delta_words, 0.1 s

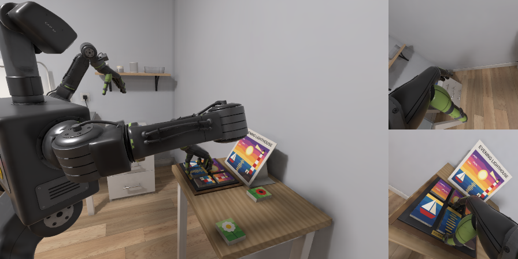R 29 419 747, 2 100 0, 94 -1 34, 66, tips 15 7 124, 24 88 125, 6 88 126, -10 43 56, -22 41 51. L -418 142 1056, 0 100 0, -59 0 -81, 96, tips 15 12 123, 21 -106 124, 4 -106 125, -13 -107 122, -28 -104 102. Base. Camera 447, 1 30 95, 100 -3 0

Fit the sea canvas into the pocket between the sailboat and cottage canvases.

R up 3 tipaway 0 open 4t500498500i500503500m500503500r500500500l501499501 L right 0 tipaway 0 B500500500
